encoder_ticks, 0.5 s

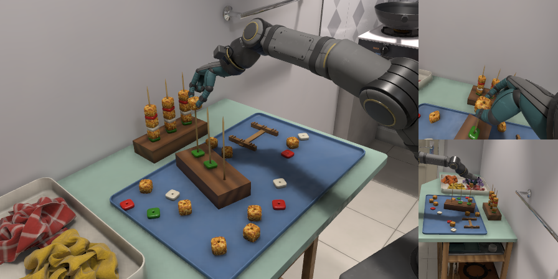R joints 125 -35 122 71 61 52 0, 594 254 197, -1 53 -85, 100 1 0, 12, tips 14 21 104, 14 55 105, 6 38 53. Torso joints 383. Base. Camera -141 634 578, 75 -42 -51, -51 -86 -5
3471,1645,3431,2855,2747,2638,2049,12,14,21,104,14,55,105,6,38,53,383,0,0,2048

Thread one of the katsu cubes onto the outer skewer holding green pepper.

3499,1675,3477,2970,2946,2600,1908,0,16,41,98,16,37,98,6,38,53,384,0,0,2048
